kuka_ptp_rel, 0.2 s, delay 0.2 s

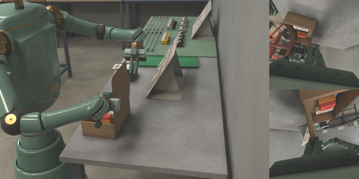R joints 40 34 -39 88 130 -77 131, 484 -79 178, 0 93 -37, -100 0 0, 8. L joints 54 48 -49 92 129 -85 144, 498 177 202, 3 -74 -68, 100 3 1, 10. Torso joints 369. Base. Camera 886 -1152 805, -25 86 -45, 97 26 -4

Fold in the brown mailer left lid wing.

R: PTP_REL {A1 0.04, A2 -0.06, A3 -0.02, A4 -0.10, A5 0.00, A6 -0.03, A7 -0.01}
R: GRIP(7.4)
L: PTP_REL {A1 -4.15, A2 -2.70, A3 1.91, A4 0.02, A5 1.66, A6 4.59, A7 -4.79}
L: GRIP(57.1)
